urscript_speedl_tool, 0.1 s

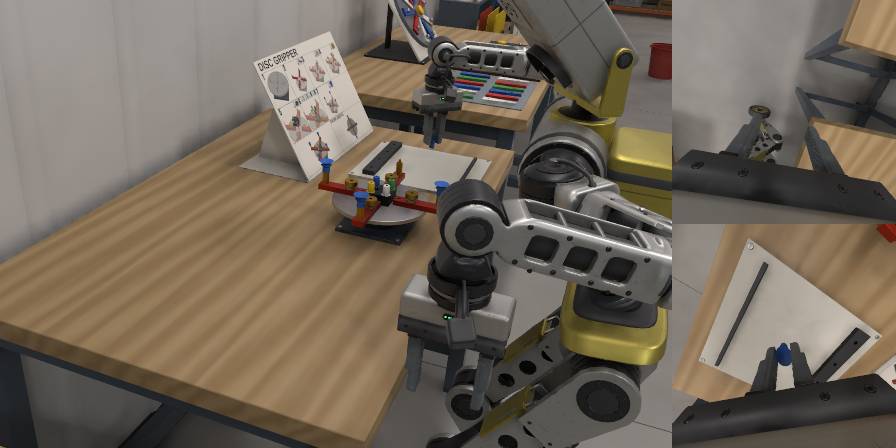R 261 564 1583, 0 100 1, -92 1 -39, 19. L 145 500 600, 0 100 0, -93 0 37, 61. Base. Camera 662, 2 45 89, 100 -5 0

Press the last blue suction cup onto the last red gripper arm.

speedl(in_tool([0.155, 0.209, -0.086, 0.00, 0.00, 0.00]), a=5) # right
rq_move(255) # right
speedl(in_tool([0.000, 0.000, 0.000, 0.00, 0.00, 0.00]), a=5) # left
rq_move(114) # left
set_base([0.000, 0.000, 0.00])
